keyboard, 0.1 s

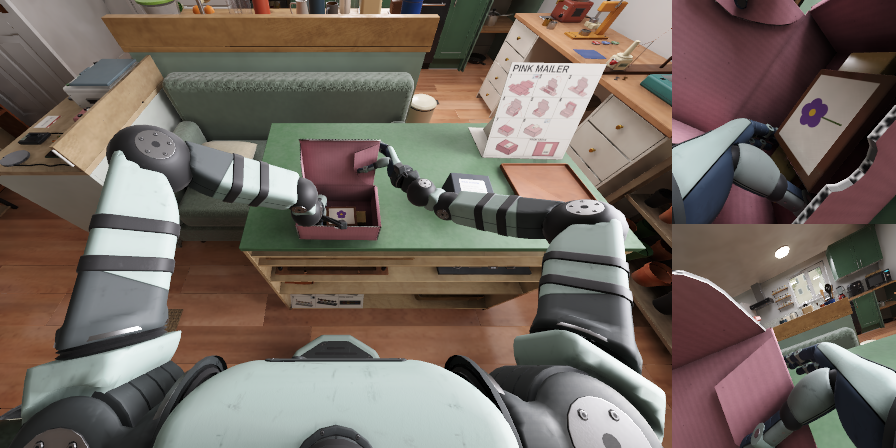R 85 442 527, -91 21 36, 33 -18 93, 81, tips 12 -18 100, 17 88 104, 3 89 106, -11 90 102. L -46 580 402, 0 100 5, -8 5 -100, 81, tips 12 13 102, 18 -89 104, 3 -91 105, -11 -90 102. Base. Head 0 57. Camera 1442, 0 84 54, 100 0 0

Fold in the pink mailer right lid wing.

R> x3 thumb 0 2 1 L> x5
